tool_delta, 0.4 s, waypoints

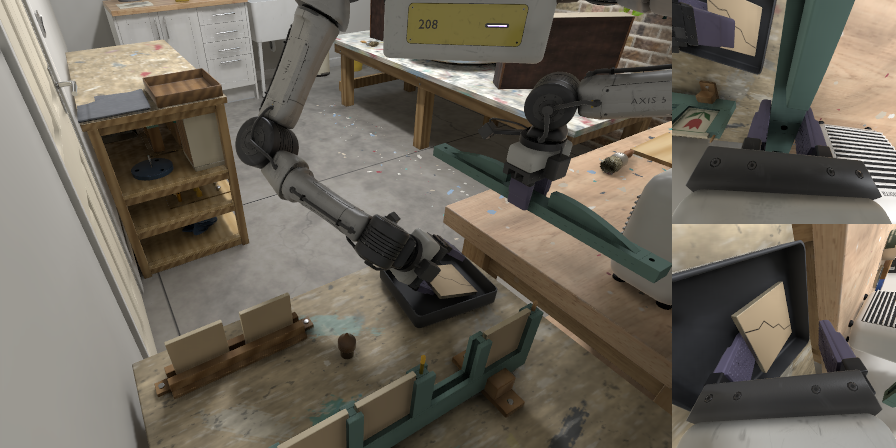R 192 566 627, 71 64 28, 59 -77 24, 78. L 330 409 643, 0 100 0, 87 0 49, 32. Base. Camera 1443, -1 58 81, 100 2 0

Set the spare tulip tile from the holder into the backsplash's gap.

R500489465500500501499 L500499499500500500468
